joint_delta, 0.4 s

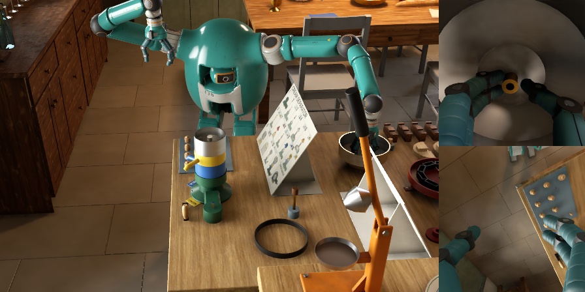R joints 129 81 -55 118 128 -111 -3, 357 -203 1113, 0 1 -100, 17 99 1, 86, tips 0 -53 145, 12 51 147, -12 51 147. L joints 84 105 -92 75 -62 61 95, 411 637 775, 1 -4 -100, -37 93 -4, 21, tips 0 21 145, 12 -18 147, -12 -18 147. Torso joints 389. Base. Camera 2230 432 1871, -84 -18 -51, -19 98 -2

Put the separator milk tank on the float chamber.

R500500500500500500500501t500500500i500501500m500500500 L496497498498502493498489t500496500i500506499m500505499
